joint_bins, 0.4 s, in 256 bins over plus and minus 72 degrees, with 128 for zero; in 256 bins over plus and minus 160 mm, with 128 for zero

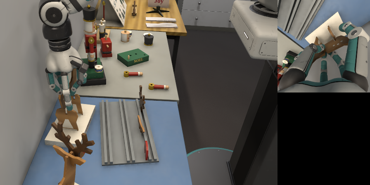R joints -22 65 57 2 62 24, 689 262 141, -9 -1 -100, 100 -5 -9, 5, tips 0 -5 146, 70 -23 147, 6 11 144, -7 11 144, -70 -23 147. Torso joints 799. Base. Camera 454 952 637, 3 -82 -57, -100 -8 6

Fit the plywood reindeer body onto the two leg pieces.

128 129 128 128 128 128 0 128 128 128 128 128 128 128 128 128 128 128 128 128 128 128 128 128 128 128
